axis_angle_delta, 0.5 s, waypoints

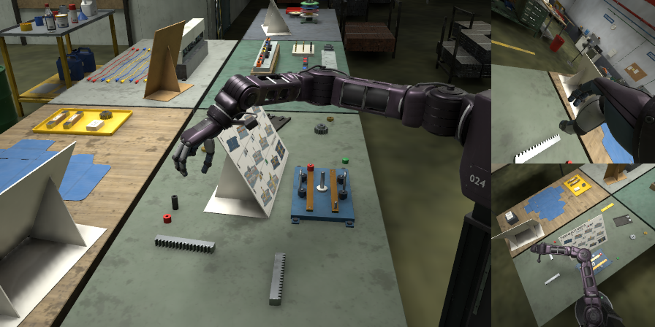R 574 -430 256, 19 -2 -98, 98 -10 19, 36, tips 13 15 105, 20 64 105, 5 64 105, -8 34 55, -18 33 50. Base. Camera 974 387 739, -49 -74 -46, -83 56 -2

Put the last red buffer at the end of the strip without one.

position: 0.0 0.1 -12.7; rotation: -0.05 -0.99 0.15 0.1; gripper: 3.6; thumb: 0.0 0.0 0.0; index: 0.0 0.0 0.0; middle: 0.0 0.0 0.0; ring: 0.0 0.0 0.0; little: 0.0 0.0 -0.1
base: 0.0 0.0 0.0
